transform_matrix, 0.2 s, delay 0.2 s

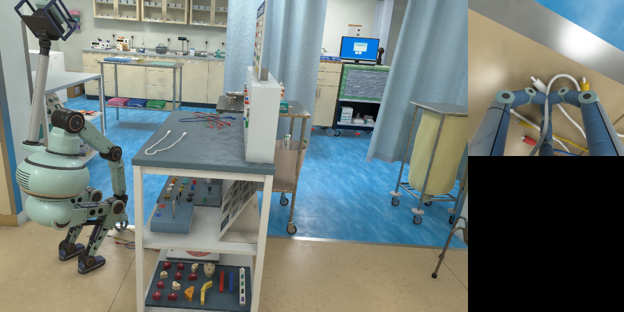R 339 70 14, 1 3 -100, 47 -88 -2, 0, tips 0 -7 133, 7 6 134, -4 3 133. Base. Camera -1008 -1672 1336, 79 51 -33, 56 -82 7
matrix: 0.882 0.472 0.005 0.339 0.472 -0.881 0.031 0.070 0.019 -0.025 -1.000 0.014; gripper: 0.000; thumb: 0.000 -0.007 0.133; index: 0.007 0.006 0.134; middle: -0.004 0.003 0.133
base: 0.000 0.000 0.000

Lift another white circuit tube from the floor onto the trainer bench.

matrix: 0.881 0.472 0.005 0.342 0.472 -0.881 0.031 0.071 0.019 -0.025 -1.000 0.030; thumb: 0.000 0.002 0.127; index: -0.005 -0.002 0.124; middle: 0.007 -0.004 0.123
